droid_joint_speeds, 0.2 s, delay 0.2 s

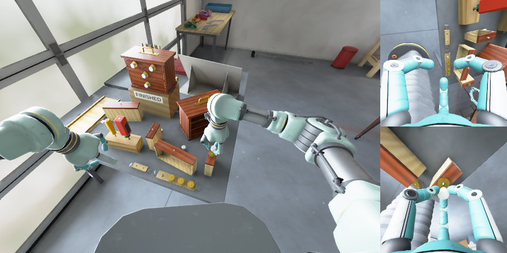R joints 67 31 -76 101 110 -117 -152, 486 -134 953, 0 0 -100, -22 -97 0, 17, tips 0 -16 145, 14 9 145, -14 8 145. L joints 56 64 -54 137 106 -108 -77, 404 266 1049, 28 -14 -95, 96 7 28, 43, tips 0 30 133, 25 -15 132, -26 -15 133. Torso joints 475. Base. Head -4 47. Camera 106 -4 1511, 68 -5 -73, -7 -100 0

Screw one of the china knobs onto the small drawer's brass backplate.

[-0.09, -0.01, 0.02, -0.03, -0.13, 0.07, -0.08, 0.86, 0.000, 0.000, 0.000, 0.000, 0.000, 0.000, 0.000, 0.000, 0.000, 0.00, 0.00, 0.00, 0.00, 0.00, 0.00, 0.00, 0.70, 0.000, 0.000, 0.000, 0.000, 0.000, 0.000, 0.000, 0.000, 0.000, 0.000, 0.000, 0.000, 0.00, 0.00, 0.00]
